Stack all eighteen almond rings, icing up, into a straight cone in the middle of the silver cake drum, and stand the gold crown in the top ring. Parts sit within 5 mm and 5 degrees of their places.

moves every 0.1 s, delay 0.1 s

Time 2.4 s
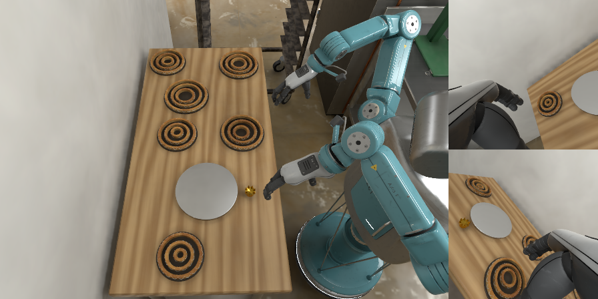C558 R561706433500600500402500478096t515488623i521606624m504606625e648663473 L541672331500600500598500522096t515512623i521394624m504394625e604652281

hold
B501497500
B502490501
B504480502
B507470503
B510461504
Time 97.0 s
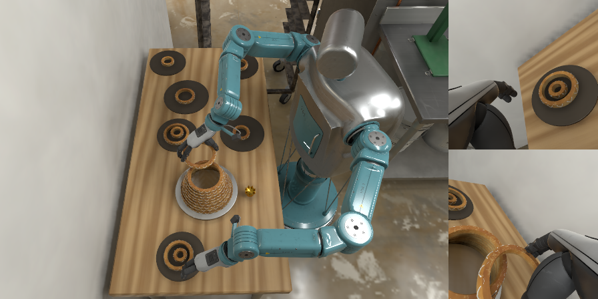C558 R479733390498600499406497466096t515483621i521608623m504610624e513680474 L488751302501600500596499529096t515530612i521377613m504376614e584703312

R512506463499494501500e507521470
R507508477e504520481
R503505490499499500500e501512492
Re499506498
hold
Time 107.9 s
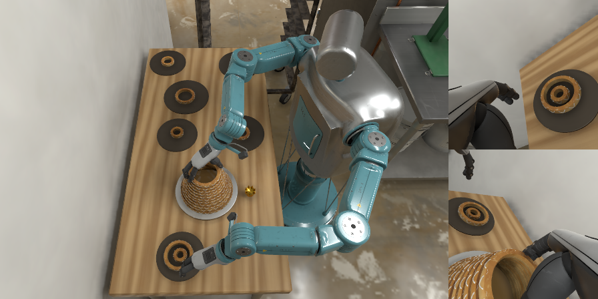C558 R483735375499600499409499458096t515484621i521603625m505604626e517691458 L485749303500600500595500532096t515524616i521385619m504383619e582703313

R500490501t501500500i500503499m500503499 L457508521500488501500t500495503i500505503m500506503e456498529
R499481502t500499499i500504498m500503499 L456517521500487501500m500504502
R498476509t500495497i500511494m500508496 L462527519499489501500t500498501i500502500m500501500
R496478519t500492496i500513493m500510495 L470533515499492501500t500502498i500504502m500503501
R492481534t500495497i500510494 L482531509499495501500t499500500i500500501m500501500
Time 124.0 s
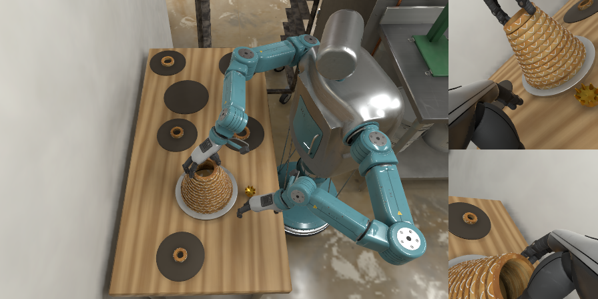C558 R484728375498600500409498458087t514494625i521597627m504596625e517689458 L530751345500600500600500504096t515514622i521394624m504391624e615703305

R500483502t500497499i500503499m500504500
R502480510500499500500t500497499i500506498m500508500
R504480520500498500500t501497499
R507484535500497500500e485488538
R509488546500495499500i500506499e482491551
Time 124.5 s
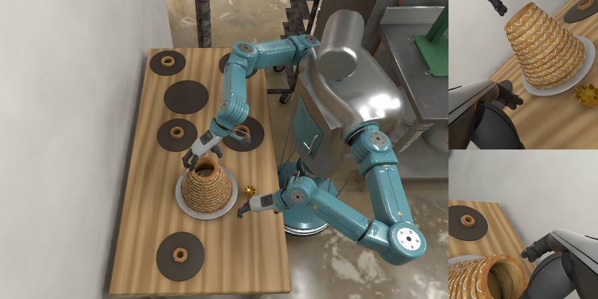C558 R485720379498600499410498457095t515491624i521598626m504603626e516685462 L530751345500600500600500504096t515514622i521394624m504391624e615703305

R511492553500494499500t500499500m500501500e483495557
R511495555500494499500e487499558
R511498555501494500500e492500557
R512500555501494499500i500501500
R512502555501494499500
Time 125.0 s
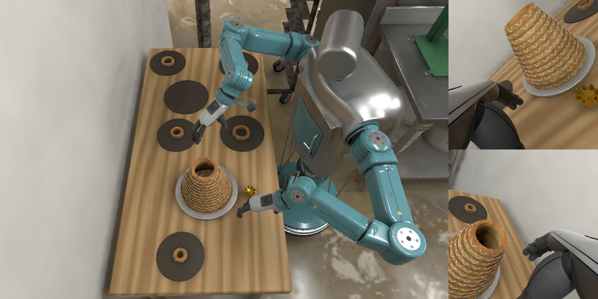C558 R490716405498600499414497449096t515489623i521604625m504605625e509683491 L530751345499600500600501504096t515514622i521394624m504391624e615703305

R511504555501494499500 Li500498499
R511505555501494499500
R511504555501494499500
R511505555501494499500
R511507554501494499500e523512556
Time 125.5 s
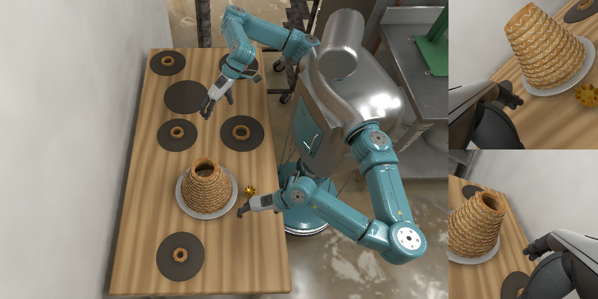C558 R496718434498600499420497440096t515489623i521604625m504605625e512688521 L530751345500600500600500504096t515514622i521395625m504391624e615703305

R511508554501494499500e529512555
R511508554500494499500e535514553
R512508554500494499500e541515551
R511509554501494499500e546516548
R511510554501494499500
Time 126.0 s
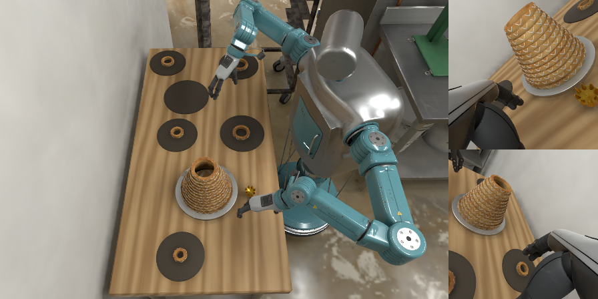C558 R502722462498600498427498431096t515489623i521604625m504605625e528695549 L530751345500600500600500504096t515514622i521395625m504391624e615704305

R511511554500495500500
R511512554500495500500
R511513553501494499500
R511514552501494499500
R510515552501494500500e558511513
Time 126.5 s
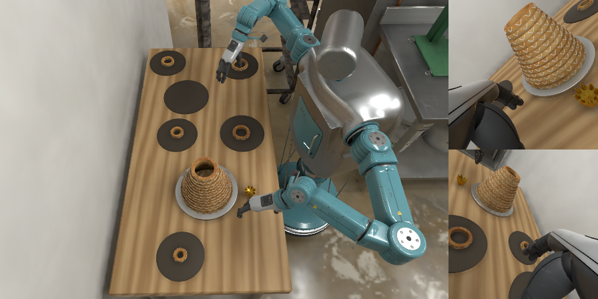C558 R508727490499600499435498424096t515489623i521604625m504605625e559703568 L530751345500600500600500504096t515514622i521395625m504391624e615704305

R510516553500495500500e555512507
R511517552500495500500e549510502
R511520551501494499500e543510500
R510521550501494500500e534509497
R510523549501494500500e529509496
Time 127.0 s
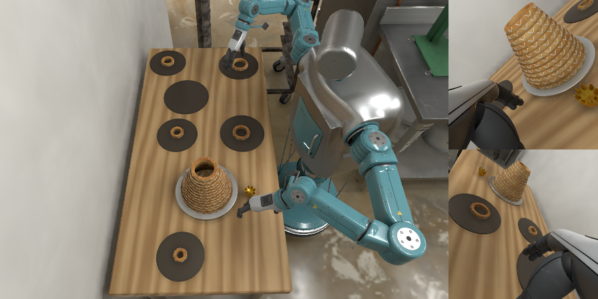C558 R514736517499600498442498418096t515489623i521604625m504605625e587708571 L530751345500600500600500504096t515514622i521395625m504391624e615703305

R510526548501495500500e523508495
R509530546501495500500 Le500499500
R509533542501495500500e513505497
R508537536501496500500e510508497
R506540527501497499500
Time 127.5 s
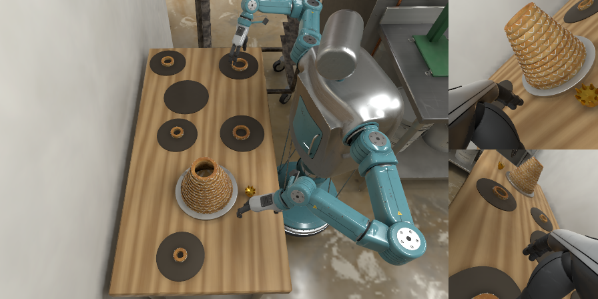C558 R519750541499600498450498413096t515489623i521604625m504605625e599712569 L529751345500600500600500504096t515514622i521395625m504391624e615703305

R503534516
R501523507
R501513502
hold
hold
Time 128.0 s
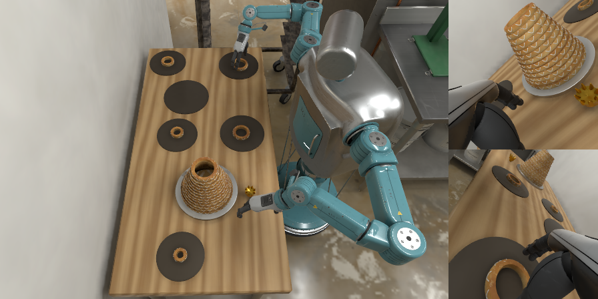C558 R521765549500600498453498412096t515489623i521604625m504605625e600715568 L530751345500600500600500504096t515514622i521395624m504391624e615703305

hold
hold
R500504501500500501500t500504501i500495501m500496500
R500508501
R501510501t500504501m500495500
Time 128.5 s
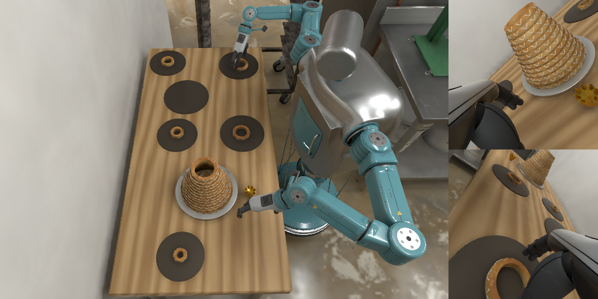C558 R521767549499600499453498412096t515491624i521601625m504603625e600715568 L530751345500600500600500504096t515514622i521395624m504391624e615704305

R500509500t500504501i500498500m499500500
R500506500t500508501i500496501m500499500
Rt500501500i500499500
Rt500504501i500497501m500497500
Rt500496499i500502499m500499500
hold
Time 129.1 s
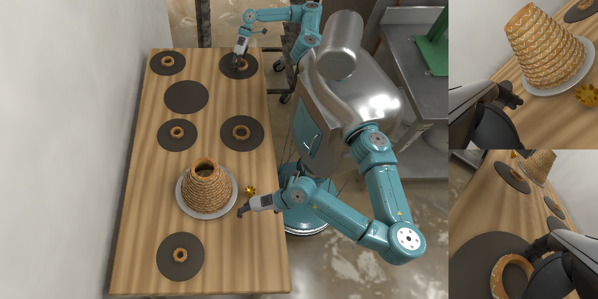C558 R521770549499600499453498412086t515497625i521597626m504600625e600715568 L530751345500600500600500504096t515514622i521395624m504391624e615704305

Rt500500499i500499499m500495500
Rt500503500i500496500
Rt500504500i500495500
Rt500504500i500495500m500495500
Ri500496500m500495500
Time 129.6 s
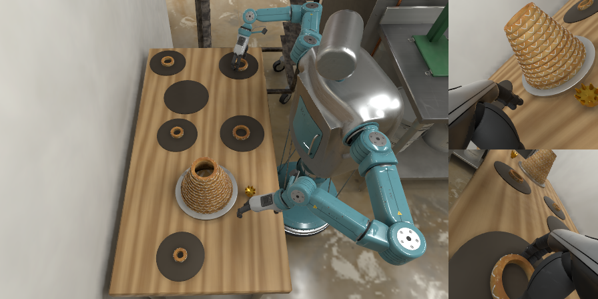C558 R521770549499600499453498412079t515499625i521593625m504594625e600715568 L530751345500600500600500504096t515514622i521395624m504391624e615704305

Rt500499500i500495500m500495500
Rt500503500i500499500m500501500
Rt500510501i500497501m500499500
Rt500516501i500495501m500498500
Ri500492501m500496500
R500495500i500491500m500495500
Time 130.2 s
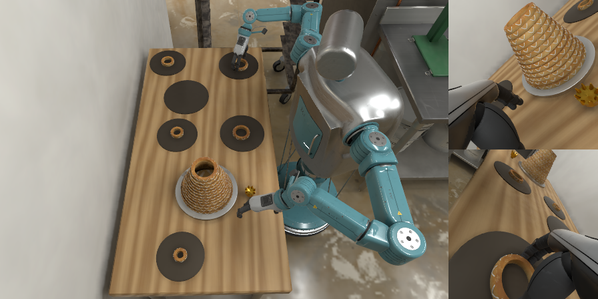C558 R521770549499600499453498412076t515501625i521592626m504593625e600715568 L530751345500600500600500504096t515514622i521394624m504391624e615704305

R500487500
R499481495
R497480486
R494482473e494498502
R491483460500501500500e490499502
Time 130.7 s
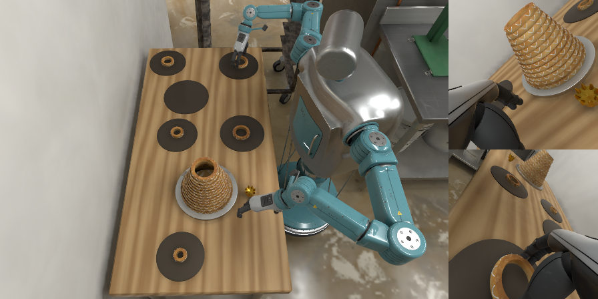C558 R521763547499600499453498412075t515501625i521591626m504592626e600714568 L530751345500600500600500504096t515514622i521394624m504391624e615704305

R490483452 Le500500500
R489485447e481495505
R489484447499501500500e474494505 L500498500
R490486447e467495504
R489485447499501500500e464492503
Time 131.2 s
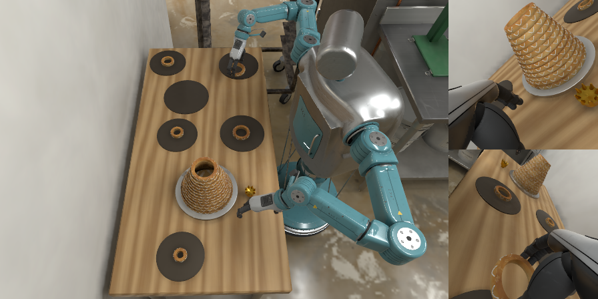C558 R516755522499600499451499413075t515501625i521591626m504592626e591711570 L530751345500600500600500504096t515514622i521394624m504391624e615703305

R488485447500501501500e457492501 Li500498499
R489485447500502501500
R489484447
R489485447499501500500
R489485447499501500500
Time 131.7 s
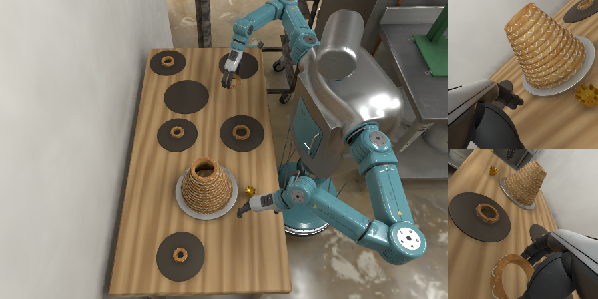C558 R510747495499600500450499414075t515501625i521591626m504592626e568707570 L530751345500600500600500504096t515514622i521395625m504391624e615703305

R489485447499502500500
R489485447
R489485447e446484466
R490485447499501500500
R489485447
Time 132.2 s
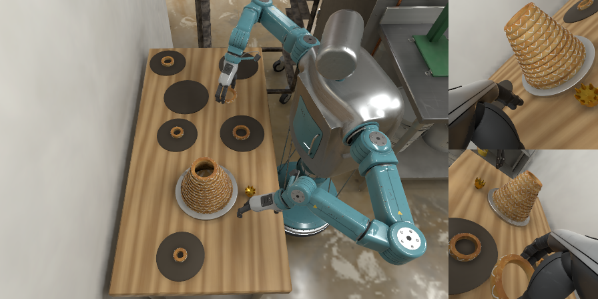C558 R504739467499600499448499415075t515501625i521591626m504592626e537700557 L530751345500600500600500504096t515514622i521395625m504391624e615703305

R489485447499501501500
R489485447500502501500t502513500i499492500
R490485447e470482449
R489485447
R489485448499501500500
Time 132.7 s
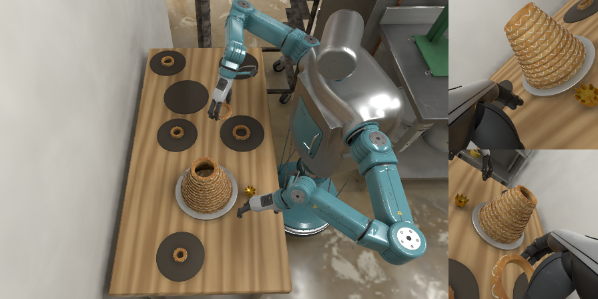C558 R498731439499600500446499416075t516501625i521591625m504592626e516692533 L530751345500600500600500504096t515514622i521395625m504391624e615703305

R489485448t500512501
R489485448499501501500
R489485447e493488447
R489486447500501501500e497489445
R488488447500502500500e501492447
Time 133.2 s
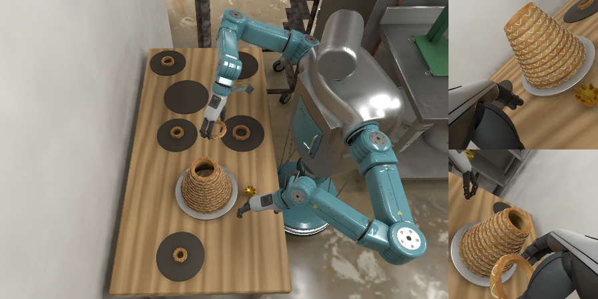C558 R492723412499600499444499417075t516501625i521591625m504592626e509685505 L530751345500600500600500504096t515514622i521395625m504391624e615703305

R488490447t499513501m501496500e505494446
R488494447499501501500
R489499449
R490503458499501501500
R493507472
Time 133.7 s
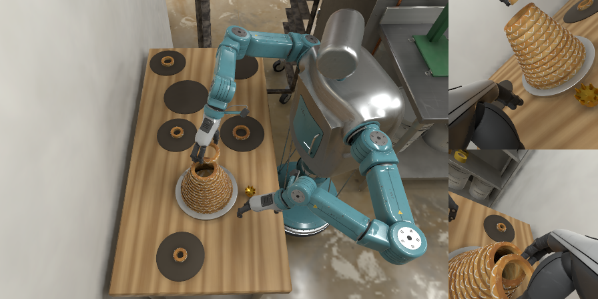C558 R486719384499600500443499418075t516501625i521591625m504592626e511683475 L530751345500600500600500504096t515514622i521395624m504391624e615703305

R496507486
R497504495
hold
hold
hold
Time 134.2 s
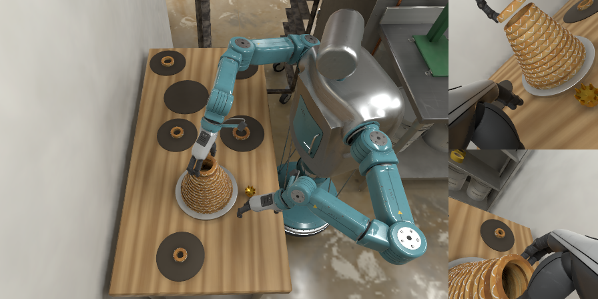C558 R484722376499600499442498419075t515501625i521591625m504592626e514685467 L530751345500600500600500504096t515514622i521395624m504391624e615703305

R500503500
R500506500
R500507499501501501500
R499507499
R500505499
R500504500
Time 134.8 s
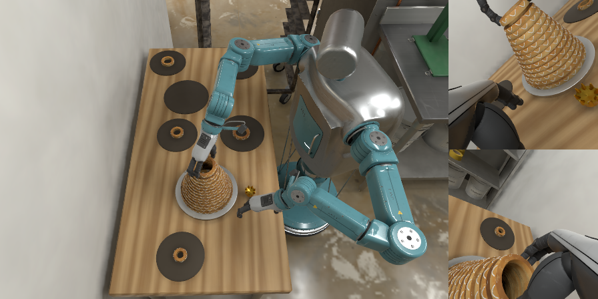C558 R484724376498600500441498419075t515501625i521591625m504592626e514686466 L530751345500600500600500504096t515514622i521395624m504391624e615703305

hold
hold
hold
Rt500506501i500496501m500498500 L499491504t500496502i500506501m500506501
Rt501500500i500500501m500499500 L499483511500499500500t500490503i500506501m500511501
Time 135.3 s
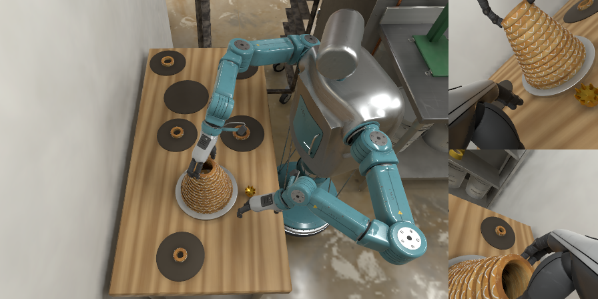C558 R484725376498600500441498419075t515501625i521591625m504592626e514687466 L530751345500600500600500504096t515514622i521395624m504391624e615703305

R500499501t500499500i500501500m500501500 L497478526500497500500t500489502m500511501
R500497501t500499500i500502500m500502500 L496480539500496500500t500491501i500499499
R500490500t500498500i500502499m500503500 L494484549500495500500t500495500m500505500
R499482502t500498500i500503500m500503500 L494489553500494500500i500496498e443482514
R497479511500502500500t500497500i500506500m500505500 L494493555500494500500
